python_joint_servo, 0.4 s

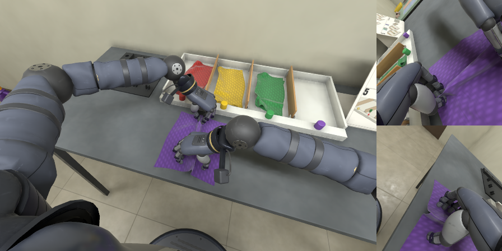R joints 66 20 -85 113 67 -58 1, 354 98 9, 0 1 -100, -1 100 1, 59, tips 15 9 124, 21 82 126, 4 84 125, -13 83 122, -27 86 109. L joints 76 44 -88 91 108 -54 -52, 531 116 9, 3 -2 -100, -3 100 -2, 0, tips 13 -32 123, 20 -47 124, 4 -46 125, -13 -47 122, -28 -49 109. Torso joints 593. Base. Head 20 52. Camera 120 25 512, 58 21 -79, 34 -94 0
right.servo_j([1.145, 0.344, -1.479, 1.980, 1.166, -1.018, 0.024])
right.gripper.move(0.059)
right.move_thumb(0.015, 0.009, 0.124)
right.move_index(0.021, 0.082, 0.126)
right.move_middle(0.004, 0.084, 0.125)
right.move_ring(-0.013, 0.083, 0.122)
right.move_little(-0.027, 0.086, 0.109)
left.servo_j([1.329, 0.760, -1.543, 1.583, 1.883, -0.944, -0.909])
left.gripper.move(0.000)
left.move_thumb(0.013, -0.032, 0.123)
left.move_index(0.020, -0.047, 0.124)
left.move_middle(0.004, -0.046, 0.125)
left.move_ring(-0.013, -0.047, 0.122)
left.move_little(-0.028, -0.049, 0.109)
torso.move(0.593)
base.move(0.000, 0.000, 0.000)
head.move(0.348, 0.908)

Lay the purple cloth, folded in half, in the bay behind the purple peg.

right.servo_j([1.138, 0.348, -1.479, 1.978, 1.164, -1.007, 0.017])
right.gripper.move(0.070)
right.move_thumb(0.016, 0.002, 0.124)
right.move_index(0.021, 0.088, 0.125)
right.move_middle(0.004, 0.088, 0.125)
right.move_ring(-0.013, 0.089, 0.121)
right.move_little(-0.027, 0.091, 0.108)
left.servo_j([1.327, 0.758, -1.543, 1.579, 1.884, -0.944, -0.911])
left.move_thumb(0.015, -0.040, 0.121)
left.move_index(0.020, -0.043, 0.123)
left.move_middle(0.005, -0.044, 0.124)
